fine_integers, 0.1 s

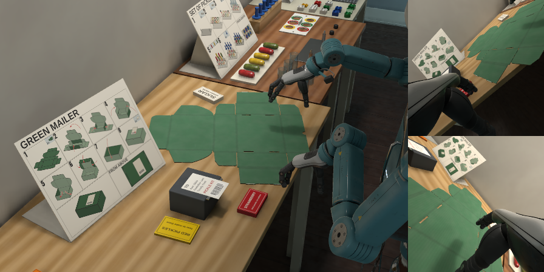R 487 -347 970, 9 -1 -100, 98 18 9, 96, tips 15 -12 123, 21 106 124, 4 106 125. L 352 -1 910, 0 0 -100, -100 1 0, 85, tips 15 2 125, 21 -95 126, 4 -99 125. Base. Camera 155 1263 1912, 31 -77 -55, -93 -37 0
48727,-34666,97046,19660,23456,753,9600,1505,-1241,12273,2136,10576,12421,379,10642,12498,35175,-147,90951,22106,-22262,22,8452,1542,207,12544,2106,-9550,12623,418,-9940,12522,0,0,0

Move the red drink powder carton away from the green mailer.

53571,-32608,97239,19127,24753,-184,9600,1510,-1203,12270,2104,10504,12446,382,10643,12494,39772,2098,91751,21956,-22449,-90,9046,1541,579,12440,2113,-9925,12550,416,-10030,12523,18,10,5
